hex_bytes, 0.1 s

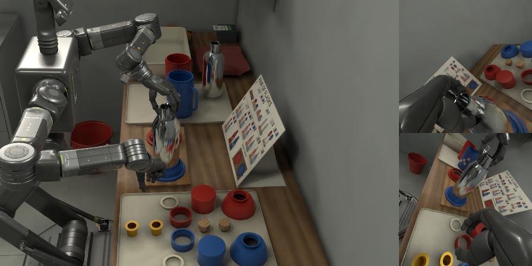R -126 990 1144, 0 100 0, 34 0 94, 36, tips 15 21 124, 23 72 125, 6 72 125, -10 40 66, -22 39 60. L -86 896 1434, 17 98 -5, -95 18 24, 40, tips 14 -19 124, 21 -75 125, 4 -75 126, -12 -68 122, -28 -70 110. Base. Camera 1181, 2 57 82, 100 -4 0

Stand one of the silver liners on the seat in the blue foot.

8008008008008008009FC8008008008008008008008008008008008008008008007FD80680D7EE7FE803BBF7F584D81A7FE7C680D7FE7E27FC800800800800800800800800800
